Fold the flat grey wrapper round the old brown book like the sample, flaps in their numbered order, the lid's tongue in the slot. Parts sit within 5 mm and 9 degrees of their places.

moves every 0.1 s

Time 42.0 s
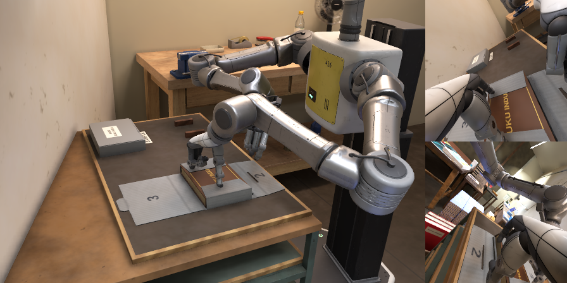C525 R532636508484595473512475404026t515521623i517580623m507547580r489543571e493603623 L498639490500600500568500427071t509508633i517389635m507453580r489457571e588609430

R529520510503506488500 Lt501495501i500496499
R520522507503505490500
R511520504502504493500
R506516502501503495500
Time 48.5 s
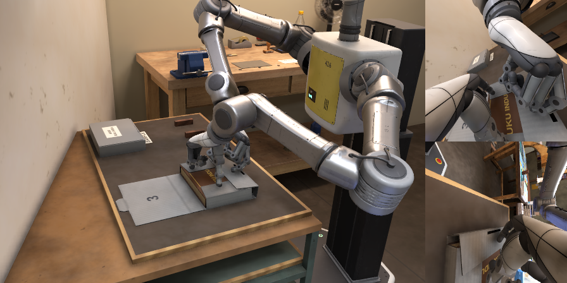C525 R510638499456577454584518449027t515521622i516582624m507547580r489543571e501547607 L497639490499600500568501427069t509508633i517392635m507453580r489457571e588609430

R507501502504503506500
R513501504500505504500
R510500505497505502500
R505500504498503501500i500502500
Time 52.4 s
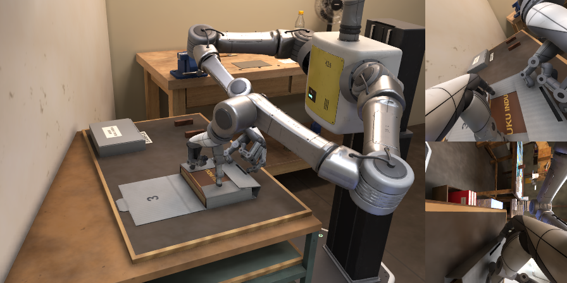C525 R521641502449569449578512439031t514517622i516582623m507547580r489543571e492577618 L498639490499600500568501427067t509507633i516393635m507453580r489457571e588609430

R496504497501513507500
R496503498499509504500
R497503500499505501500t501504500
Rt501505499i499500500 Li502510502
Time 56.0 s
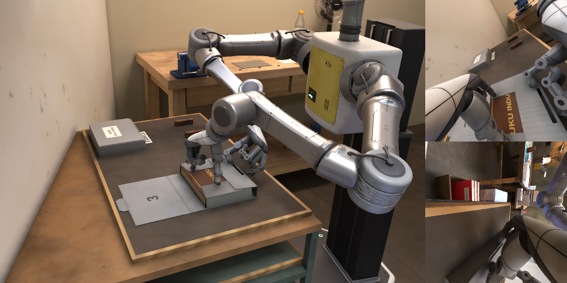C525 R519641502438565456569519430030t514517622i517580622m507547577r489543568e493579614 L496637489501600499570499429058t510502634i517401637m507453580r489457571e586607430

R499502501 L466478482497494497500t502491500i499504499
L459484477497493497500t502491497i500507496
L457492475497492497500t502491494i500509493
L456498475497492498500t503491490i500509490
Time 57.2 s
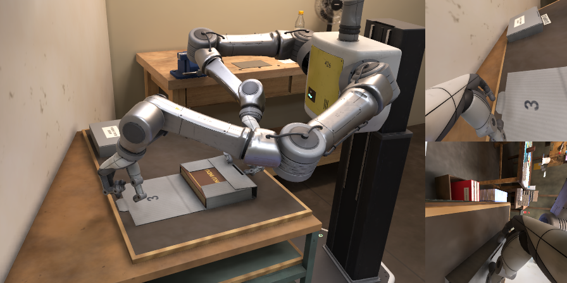C525 R519641502438565456569518430030t514518622i517580623m507547578r489543569e493579614 L449643461516599493587483453025t515479623i517421623m507453580r489457571e548602452

L494516496498497500500t500499499i500502500r500500501
Ri500501500r500500501 L498511499499498500500t500501500i500496501
L500507500
L501503500499499501500i500498500r500500499
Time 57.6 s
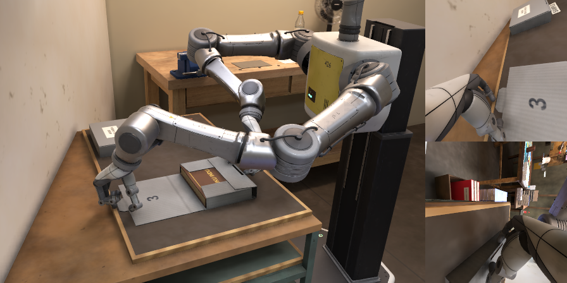C525 R519641502438565456569518430030t514518622i517581623m507547579r489543570e493579614 L447648460516598492588482456026t515479623i517421623m507453580r489457572e547604453

hold
Lt500500499i499499500
hold
L501500501
L503500502500500499500i499498501
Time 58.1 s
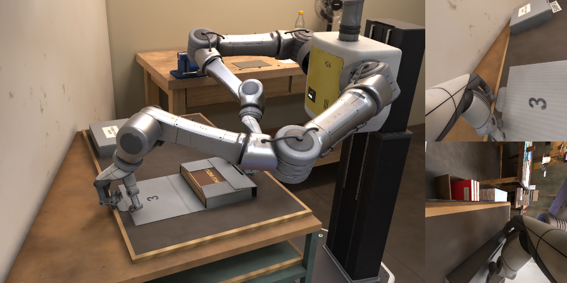C525 R519641502438565457569518430030t514518622i517581623m507547579r489543570e493579614 L447648460516598492588482456026t515479622i517420623m507453580r489457571e547605453

L506500503501500498500
Rr500500499 L506500503501500497500
L503499502502500496500
L501496502505500495500
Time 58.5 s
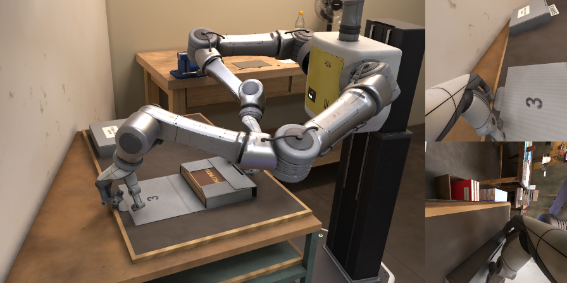C525 R519641502438565457569519430030t514518622i517581623m507547579r489543569e493579614 L449648460520598495588480456027t515479622i516418624m507453580r489457571e547604453

L500493501507500496500
L496493499507500497500i500502500
Rm500500499 L493498498505499498500
L495503499504499498500
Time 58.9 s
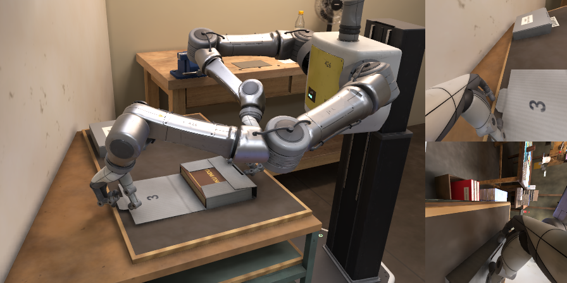C525 R519641502438565457569518430030t514518622i517581623m507547578r489543569e493579614 L447647460524597504587480455026t515479622i516419624m507453580r489457571e542601458

L500505500503500499500
Rt500504500i500499500 L505504502505499501500
Rm500500499r500500499 L508502503507498504500
L507501502508498507500
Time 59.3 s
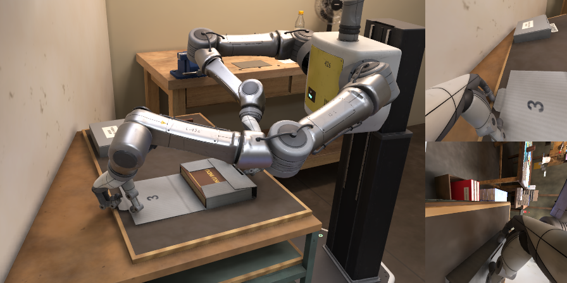C525 R519641502438565457569519430030t514518622i517581623m507547577r489543569e493579614 L448648460521597512588487455027t515479622i516419624m507453580r489457571e544603456

Rm500500499 L504501502508500508500
L503501501508501508500i500501499
L503501502508501508500
Rt500503500 L503500502508503510500
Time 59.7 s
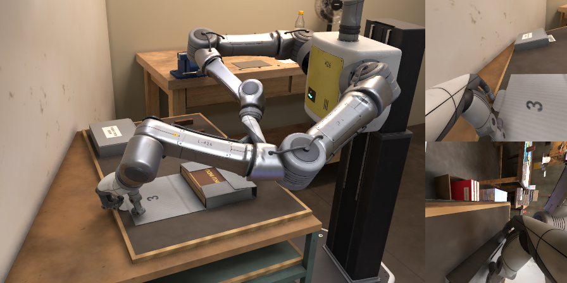C525 R519641502438565457569518430030t514518622i517581623m507547577r489543568e493579614 L449649461509597523589503454027t515479621i516419624m507453580r489457571e550608452

L503499502509505511500t500500501
L504499503508507511500
Rm500500501 L504499504506509511500
L504499505505511510500t500501502
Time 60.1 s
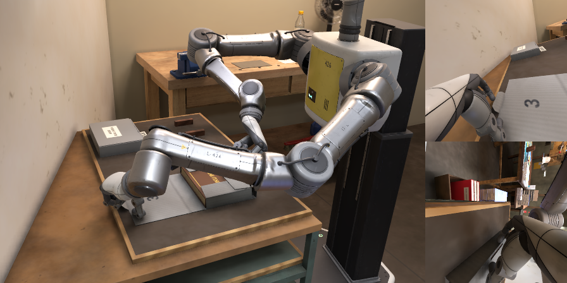C525 R519641502438565457569518430030t514517622i517581623m507547577r489543568e493579614 L449648461498595531583519447026t515478621i516419623m507453580r489457571e554613450

Ri500501500r500500501 L504499505504513508500i501502500
Rm500500501 L504500506501515505500
L505500507497515501500t500501501
Ri500499500 L507500508492510495500i500502500
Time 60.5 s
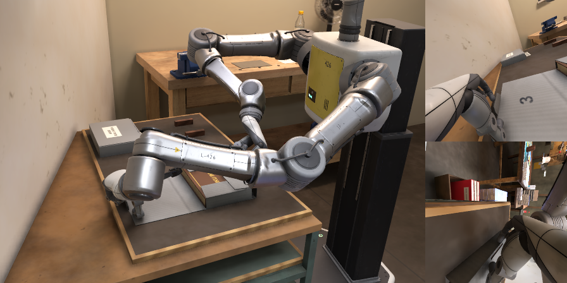C525 R519641502438565457569518430030t514518621i517581623m507547578r489543569e493579614 L451647463499595532568524431026t515479623i517420623m507453580r489457571e550611453

Rt500504500i500498500m500500499r500500499 L509500508487503490500i500501500e494487501
Rt500505501i500497500m500500498r500501498 L510499507486498488500t500500499
Rm500500497r500501497 L509500506487495489500
Rt500505500i500498500 L507502505489494491500i500501500
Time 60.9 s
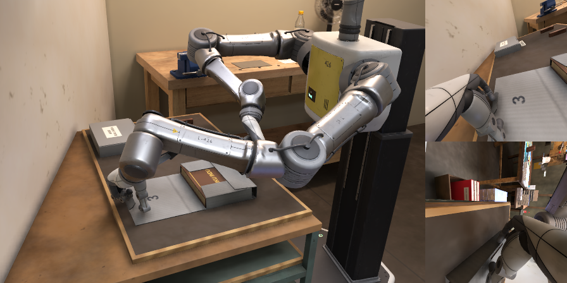C525 R519641502438565457569518430029t514518622i517580623m507547576r489544567e493579614 L454647464513598515573501432027t515479622i517420623m507453580r489457571e550607452

Rt500504500 L505501503491494493500
Ri500501500 L502495500490493498500
Rt500503500m500500501r500500501 L498488497487492503500
Rr500499502 L493489492488490504500i500501501
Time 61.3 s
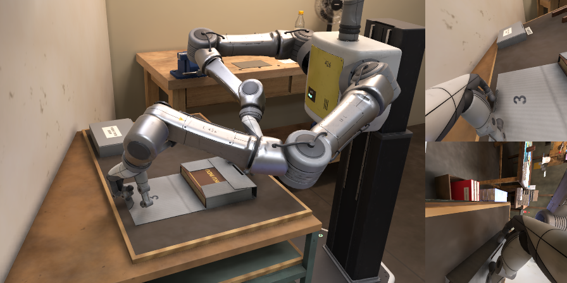C525 R519641502438565457569518430030t514518622i517580623m507547575r489544566e493579614 L455645463514599502579490440026t515479622i517420623m507453580r489457571e552606449

Rm500500502 L489495489491488502500
Rr500500502 L494501485493487501500i500499500
Rt500502500m500500502 L504504483495488500500
L511507483496489499500
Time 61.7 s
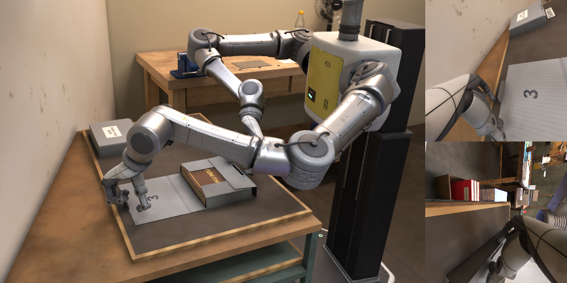C525 R519641502438565457569518430030t514518621i517581623m507547578r489544569e493579614 L453646456513599494589485458027t515479622i517420623m507453580r489457571e554605448

Rt500503500 L513508487497491497500
L510507493499495497500
L505503497
L502501500
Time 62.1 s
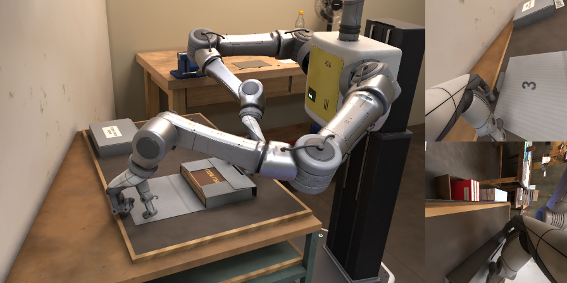C525 R519641502438565457569518430030t514518621i517581623m507547578r489544569e493579614 L456648453516598494592482464027t515479622i517420623m507453580r489457571e557606445

hold
Ri500499500m500500499r500500499
hold
Rm500500498
L503500503500500499500
Rr500500499 L506500505500501498500i500500501
L506500504501501497500
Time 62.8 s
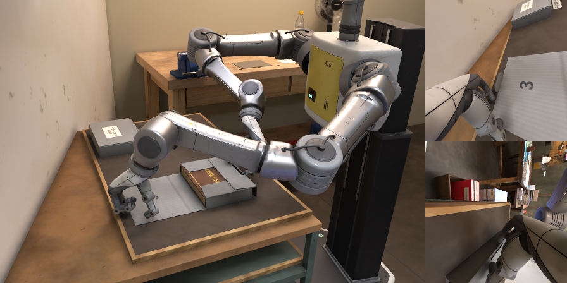C525 R519641502438565457569518430030t514518621i517581623m507547576r489544568e493579614 L458648453518598494591481463027t515479622i517420623m507453580r489457571e557606445

L504499503502500496500
L501495501503500493500
L499491501503500491500
L494491500503500492500i500502500
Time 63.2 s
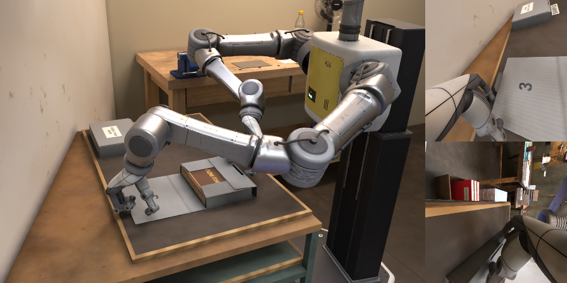C525 R519641502438565457569518430030t514517621i517581623m507547576r489544567e493579614 L458646453528596498589474463027t515479622i516419624m507453580r489457571e553604448

Rm500500501r500500501 L492496498502500493500
L494502498502500494500
L498505500502500495500i500500499
L503503502502500494500
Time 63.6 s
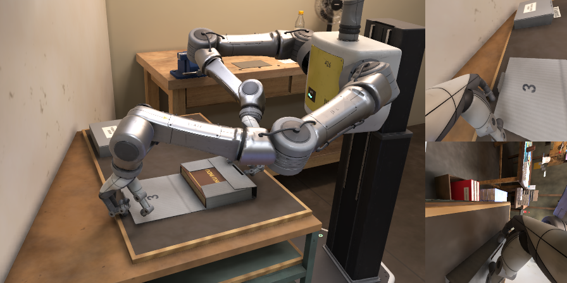C525 R519641502438565457569518430030t514518621i517581623m507547577r489544568e493579614 L456647453536593502586468461027t515479622i517420623m507453580r489457571e545600454

L506498503502500493500
L505495503502500494500
L502491503502500496500
L502485502502500497500
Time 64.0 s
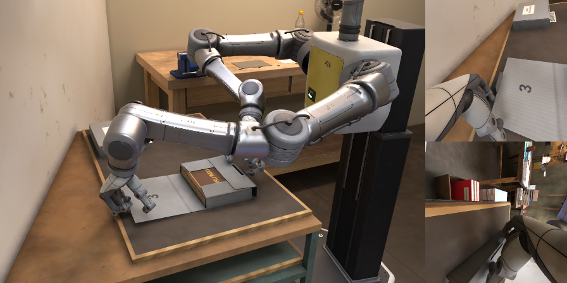C525 R519641502438565457569518430030t514518621i517581623m507547577r489544568e493579614 L457645453543590504584462460027t515479622i517420623m507453580r489457571e541597458

L502479503501500497500
L505472503501500497500
L508468505501500496500
L512464506502500495500i500501500
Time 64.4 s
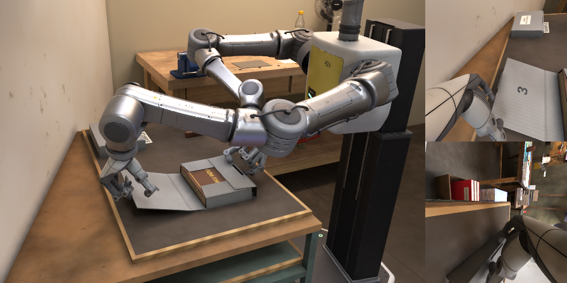C525 R519641502438565457569518430030t514518621i517581623m507547577r489544568e493579614 L460633454548588506582459460027t515479622i516419623m507453580r489457571e539591459

L516461508502500495500
L522459511502501494500e505482492
L528459513503500494500e511484486
L533462515503500494500e519483479
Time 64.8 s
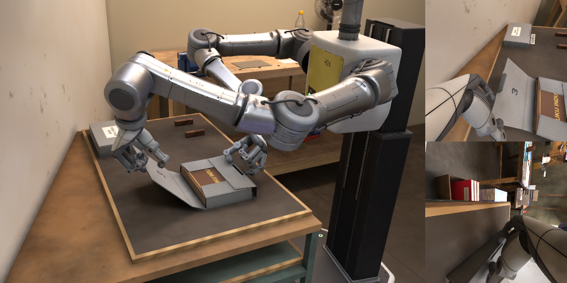C525 R519641502438566457569518430030t514518621i517581623m507547577r489544568e493579614 L469616459554584509578454458027t515479622i517419623m507453580r489457571e543585454

L538468517503500495500i500502500e527477474
L543478520502500495500e533478472
L547485523503500494500i500501501e535484474
L546493527503500494500
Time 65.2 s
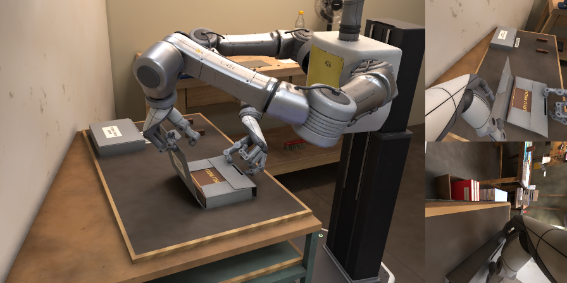C525 R519641502438565457569518430030t514517621i517581623m507547577r489544568e493579614 L485608466559580510575450457027t515479622i517420623m507453580r489457571e558576442

L544498531503499495500
L541506535502498495500
Ri499500500m500500501r500500501 L538511537501496494500
Rt500503501 L531518536500496496500
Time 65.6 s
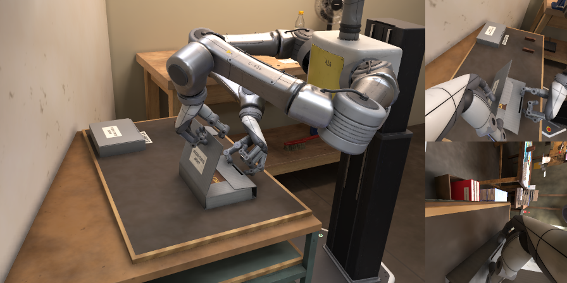C525 R519641502438565457569518430030t514517621i517581623m507547578r489544569e493579614 L504610481564575514573445459026t515479622i517421624m507453580r489457571e569577435

L523522532499496499500
Ri500501500m500500501 L511524525499497500500i500499500
Rr500500501 L499523518499498500500
Rt500502500m500500502r500499502 L492520510i500498500
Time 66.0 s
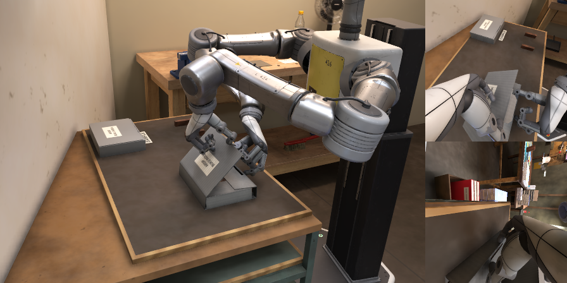C525 R519641502438565457569518430031t514518622i517581623m507547579r489544570e493579614 L507620491564575514574444463026t515479622i517422623m507453580r489457571e572581434

L490515502500499500500
Rt500503500 L494509499i500497500
L498503500
Rt501503501i500500501 Li499497501
Rt501504501
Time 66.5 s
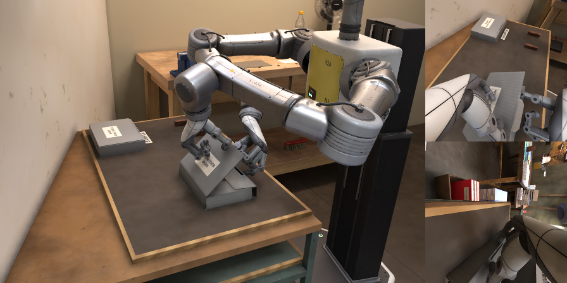C525 R519641502438565457569518430031t514518622i517582623m507547580r489543571e493579614 L505623490564575515574444463027t515479622i517420623m507453580r489457571e570583434

L500500501499500501500t500502500i499495501
L498503501496497506500t499505503i499490504
Rt501505501 L495505502494494511500t498509506i499487508
Ri500501500 L494506502493492511500t497511509i500484510
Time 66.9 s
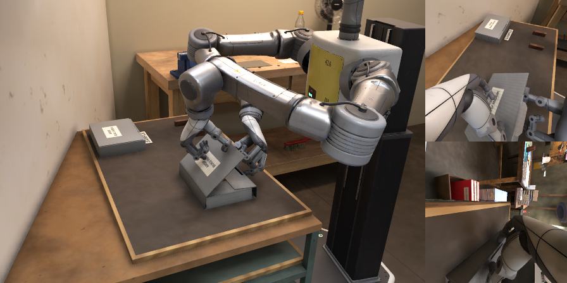C525 R519641502438565457569518430030t514518622i517582624m507547580r489543571e493579614 L503624490557581514580449469036t514485625i516411628m507453580r489457571e572583433

L493506501493492508500t497512509i501489509
L493507500493491507500t497513505i501491504e502499499
Rt501505500 L493508499493491508500t497515500e502500499
Rt501505500 L492510499493492508500i500494499e502501499
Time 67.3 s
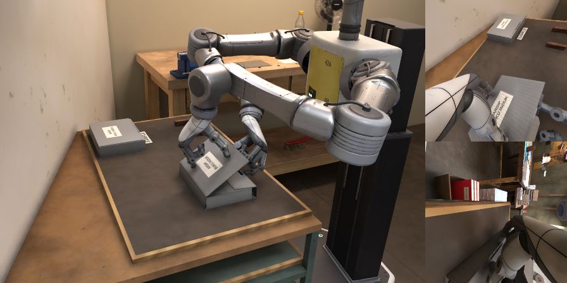C525 R519641502438565457569519430030t514519622i517583624m507547580r489543571e493579614 L499628490546588512588456484060t510501634i516397636m507453580r489457571e573582433

L491511498494493507500t499509499i500493499e499506500
Rt501506500 L490511499495494507500t499507499i500493499e498508500
Ri500499500 L491511498496494506500t500503500i500496499
R502503501499501499500 L497510497497495504500t500499501
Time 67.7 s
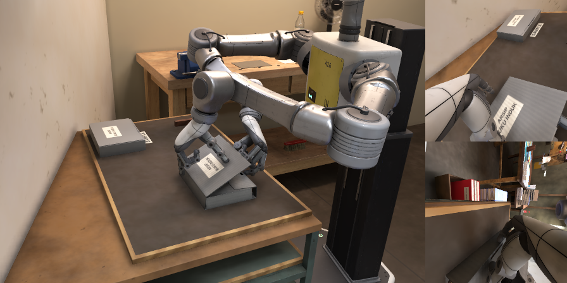C525 R519641502438565457569519430030t514519622i517582624m507547580r489543571e493579614 L495633489537592509593463496078t508514631i516388634m507453580r489457571e573585433

R505503501499503499500 L503509496498497502500t501495502
R507503502499505500500 L507508499499498501500t501494502
R507504502498507500500t501507500 L508506502t501494502
R506504502497508500500i499500500 L508504503499500503500
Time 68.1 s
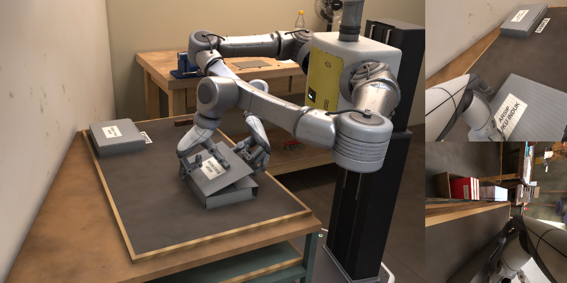C525 R521641502435564460564519426030t514518623i517581623m507547580r489543571e493581612 L496636488535593508594465500072t509510633i516392635m507453580r489457571e575586432

R506503502497508500500t502508499i499501500 L506502503499500504500
L504500503499500503500
R501503501t502509499
Ri498501500
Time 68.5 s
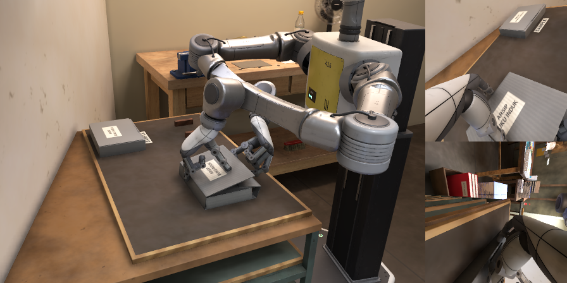C525 R523641503431563463560519422030t514518623i517581623m507547580r489543571e493584610 L498637488532595507595468500069t509507634i516392635m507453580r489457571e577586431

Rt502509498 Lt500501500
R499502500499503499500 L501500501t500502499
R501501500502507503500t502510499i498501501 L500500502500500501500
R503500501504512506500 L499500503
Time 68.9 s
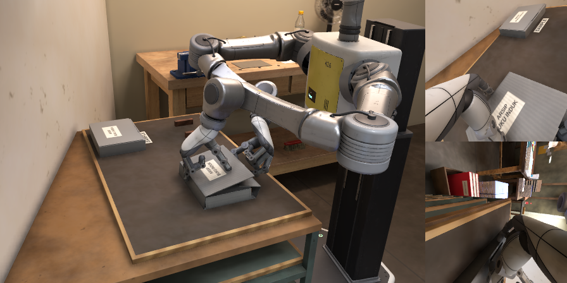C525 R523642503429562467557522421030t515519622i517582623m507547580r489543571e494583607 L497637489531595507595468500070t509508633i516391635m507453580r489457571e577586431

R505499501503515506500i498500501 L500501502499500502500i500496499
R504499501500514504500t501506499 L502501502498500504500i500496499
R503498501498510502500t500497500i500499500 L503502502498500505500
Rt499493501 L503503503498500505500t500499501i500499500
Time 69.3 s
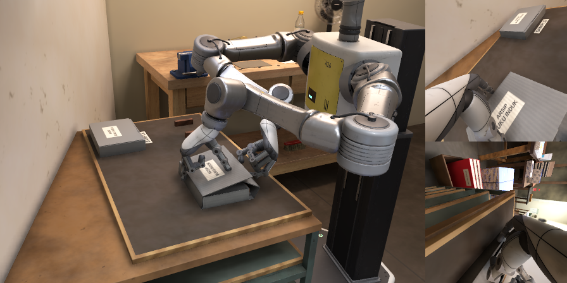C525 R524642503421558481541528413022t516527621i516583624m507547580r489543571e497583598 L497637489528596505596472501074t509510633i516387634m507453580r489457571e578587431

R501499501498502500500t499493501 L503504503498500506500
R500499501499501500500i500498499 L503504502498500506500t500498500
L503503502498500505500
Rt500499500 L503503502498499505500
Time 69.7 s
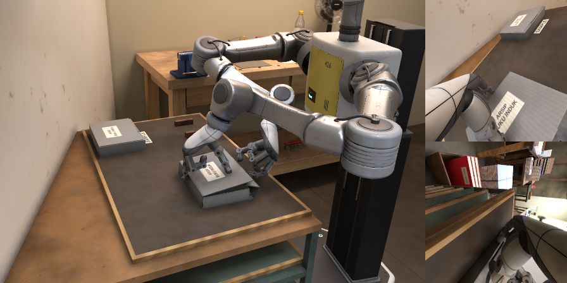C525 R524642503420558482539527412028t515520622i516582623m507547580r489543571e498583597 L497638489521598502598479501072t509509633i516389635m507453580r489457571e580588430

Lt500498501
Lt500497501
hold
L502501501500500501500t501497501
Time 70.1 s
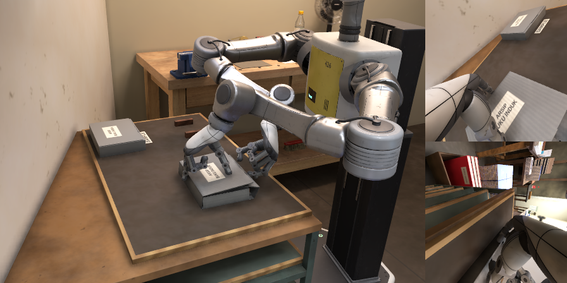C525 R524641503420558482539527412029t515520622i517581623m507547580r489543571e498583597 L498638489519598501598481502072t509509633i516389635m507453580r489457571e580588430

Ri500501500
hold
Lt500498500
R501499501500501500500
R500499500500502500500 L503501502499500503500
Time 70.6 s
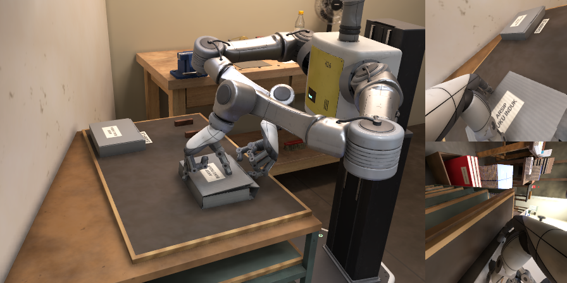C525 R524641503420558483539527412029t515520622i516582623m507547580r489543571e498583597 L498638489519598501598481501071t509508633i516389635m507453580r489457571e581588430

R498499500499503501500 L505500502499500504500
R497499499499503501500 L505501502
R497500499500503501500 L503501502500499502500
R496500499500503501500i499500501 L503502502
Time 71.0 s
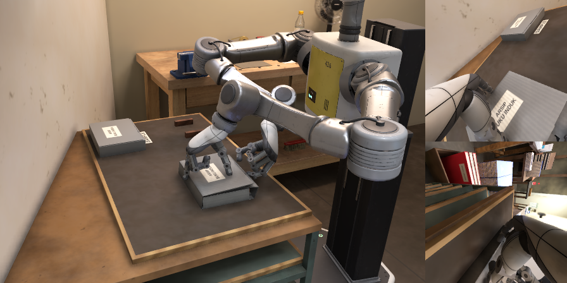C525 R523641503419557485535526410029t515520622i517581622m507547580r489543571e498584596 L499638489516599500599484501070t509506633i516387634m507453580r489457571e582588429

R497500500500504501500 L503502502499500502500
R497499501 L503503502499500503500
R498499501500501500500i499501501 L503503502499499504500
L503503502499500504500
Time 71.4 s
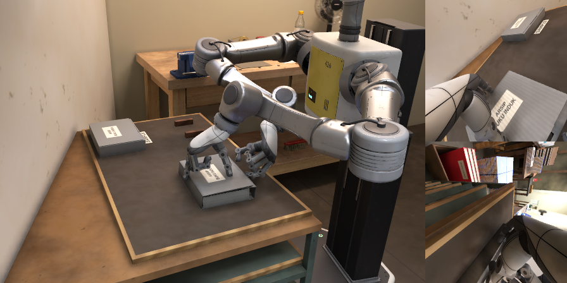C525 R522641503418557488532527409029t515520622i516581623m507547580r489543571e499584595 L499639489513599499599487502070t509506633i516387634m507453580r489457571e583589429

L502503503498500504500i500502501
L502504502498500505500
L503505502498500506500
Ri499501501 L503505502498500506500
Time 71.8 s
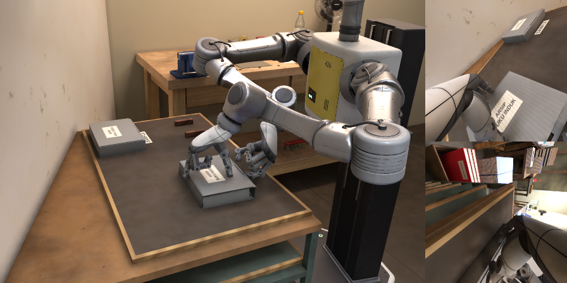C525 R522641503419557488532527409029t515520622i516582623m507547580r489543571e499584595 L499639490508600496600492502070t509507633i516388634m507453580r489457571e584590429

hold
L502506501502499499500
L501504500504499495500i501501500
R501500502500499500500 L498501500503499495500
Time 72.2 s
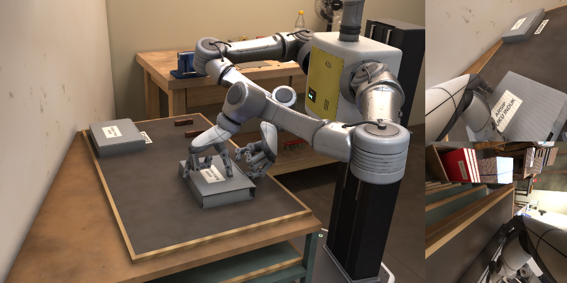C525 R522641503419557488532527409028t515520622i516581624m507547580r489543571e499584595 L499639489511599498599489502070t509506633i516387634m507453580r489457571e583590429

R503499503500498500500i499502500 L496499499502499497500i501502501
hold
Ri500500499
Lt500502500i499500500
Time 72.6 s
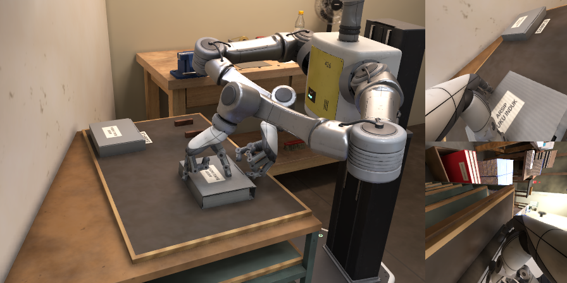C525 R523641503419557486534527410029t515520622i516583624m507547580r489543571e498584595 L498639489515599500599485502070t509507633i517389635m507453580r489457571e582590429

Ri500499500 Lt499503500
Li500499500
Lt500501500
L500499501i500499500
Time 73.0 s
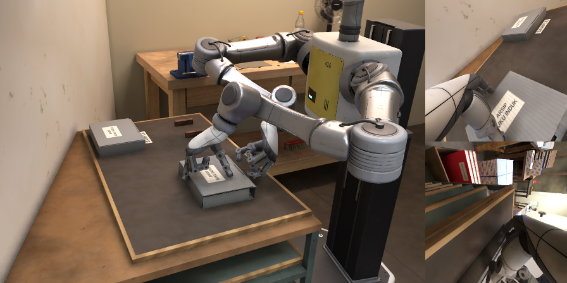C525 R523641503419557486534527410029t515520622i516582624m507547580r489543571e498584595 L498639489514599500599486502073t509510633i516389635m507453580r489457571e582590429

hold
L500500501
hold
hold
